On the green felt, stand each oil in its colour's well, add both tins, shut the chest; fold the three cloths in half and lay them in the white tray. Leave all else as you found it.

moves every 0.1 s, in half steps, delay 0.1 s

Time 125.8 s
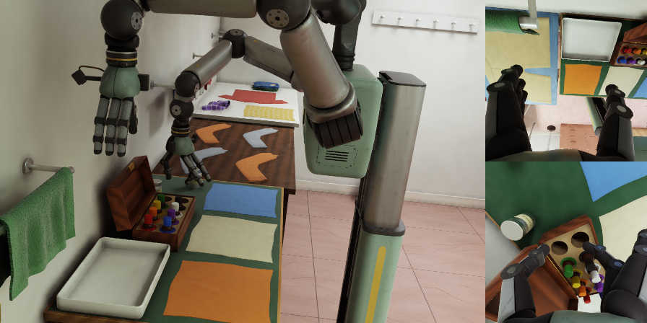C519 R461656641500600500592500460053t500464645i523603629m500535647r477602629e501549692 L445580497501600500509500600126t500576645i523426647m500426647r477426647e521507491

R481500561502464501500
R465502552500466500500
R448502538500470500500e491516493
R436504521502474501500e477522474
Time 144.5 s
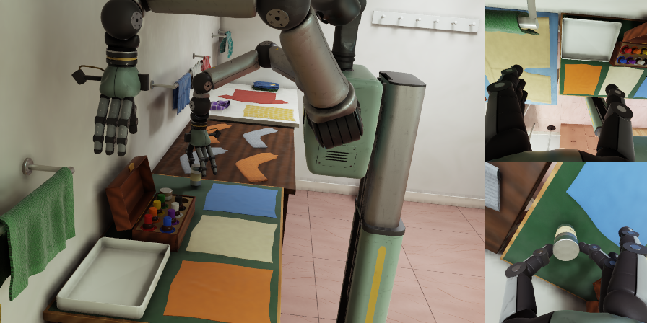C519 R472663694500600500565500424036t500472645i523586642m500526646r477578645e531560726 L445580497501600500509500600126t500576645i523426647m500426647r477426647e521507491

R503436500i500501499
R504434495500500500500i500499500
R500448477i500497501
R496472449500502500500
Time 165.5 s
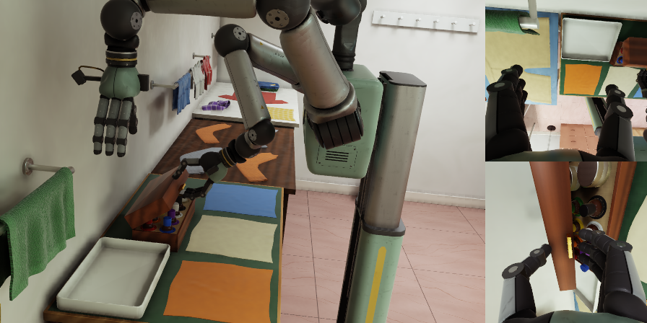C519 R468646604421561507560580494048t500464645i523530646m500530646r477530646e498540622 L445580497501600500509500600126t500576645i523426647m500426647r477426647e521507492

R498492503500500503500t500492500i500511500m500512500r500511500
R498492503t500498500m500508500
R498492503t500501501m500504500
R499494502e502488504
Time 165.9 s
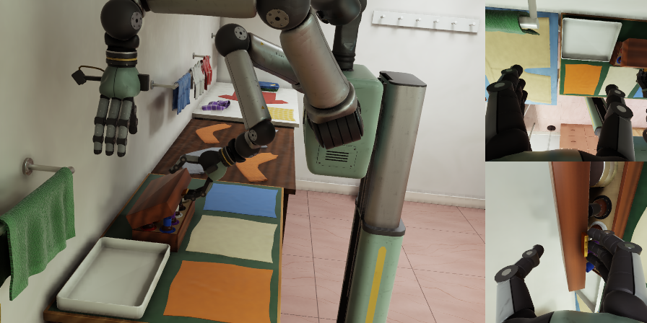C519 R467645605420559508559581495071t500454645i523543646m500543647r477542646e498539621 L445580497501600500509500600126t500576645i523426647m500426647r477426647e521507492

R499494502e503486502
R497494500e499490507
R499494502498500499500
R499494502
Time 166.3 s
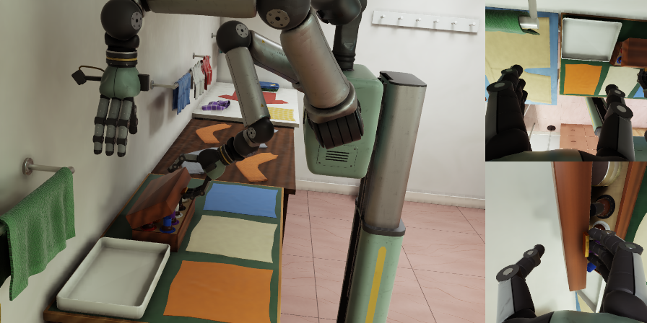C519 R466644604420560508559580495070t500455645i523543646m500543647r477543646e499537621 L445580497501600500509500600126t500576645i523426647m500426647r477426647e521507491

R498496503
R499496502500500497500m500499500
R500498503501500493500
R500502503500500490500
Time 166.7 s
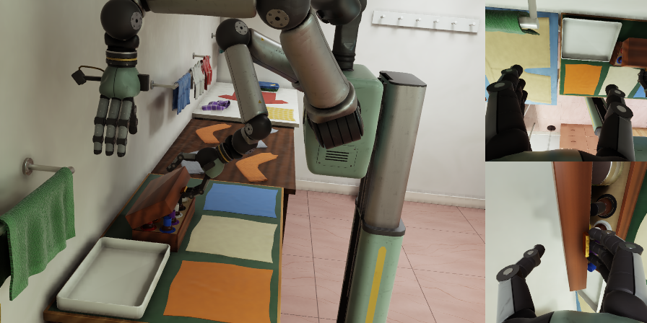C519 R465643605422562508562578494070t500455645i523543646m500543647r477543646e498536626 L445580497501600500509500600126t500576645i523426647m500426647r477426647e521507491

R500506503498500486500
R499508502498500486500
R499506502498500486500
R500506500497498488500
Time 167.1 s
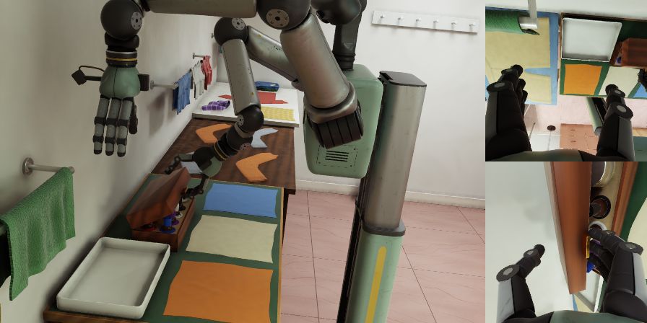C519 R465645605428569508569572494070t500455645i523543646m500543647r477543646e496535633 L445580497501600500509500600126t500576645i523426647m500426647r477426647e521507491

R502506501499498492500
R506508502499500494500
R507510501
R507510501
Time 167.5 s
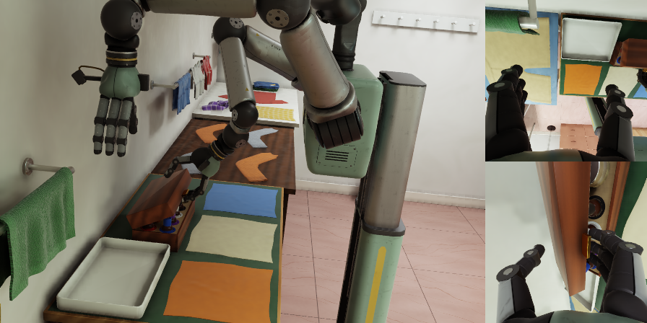C519 R465648605432573506573568493070t500455645i523543646m500543647r477543646e495535639 L445580497501600500509500600126t500576645i523426647m500426647r477426647e521507491

R507510501500500497500
R506510502
R508512503
R509512502
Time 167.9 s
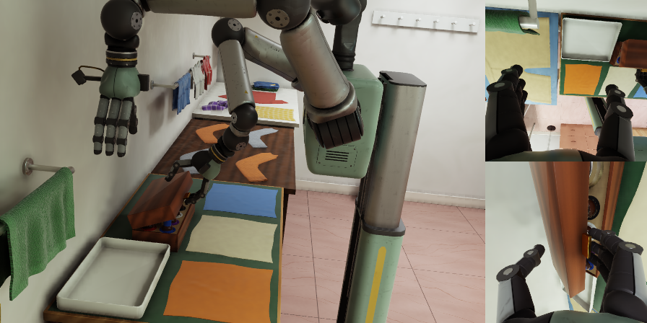C519 R466650605433574506574567493070t500455645i523543646m500543647r477543646e494537639 L445580497501600500509500600126t500576645i523426647m500426647r477426647e521507491

R507512501
R507512501
R507514501500500503500
R507514501
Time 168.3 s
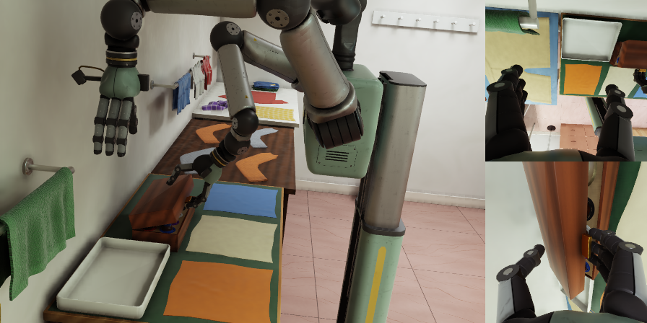C519 R467654604433574506574567493070t500455645i523543646m500543647r477543646e493540636 L445580497501600500509500600126t500576645i523426647m500426647r477426647e521507491

R507514501500500503500
R506514502500500503500
R506514502500500503500e500514480
R506514502500500503500
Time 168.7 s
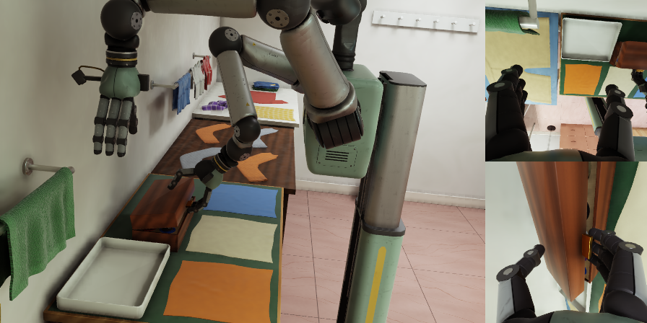C519 R468657604432573507572569493070t500455645i523543646m500543647r477543646e493543633 L445580497501600500509500600126t500576645i523426647m500426647r477426647e521507491

R506512502499500504500
R507510501
R506512502500500503500
R506512502
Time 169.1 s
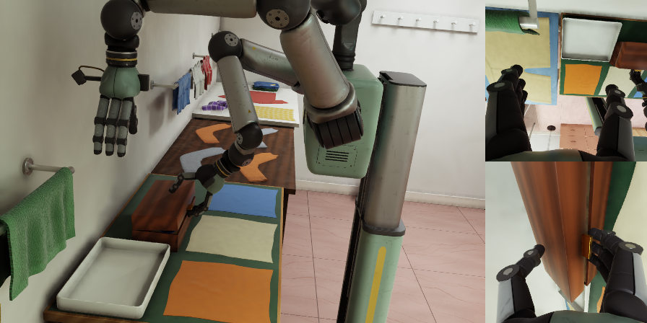C519 R469660604430571506571571494070t500455645i523543646m500543647r477543646e493547628 L445580497501600500509500600126t500576645i523426647m500426647r477426647e521507491

R504510501500500503500
R504510501
R504510501
R503508502499502502500
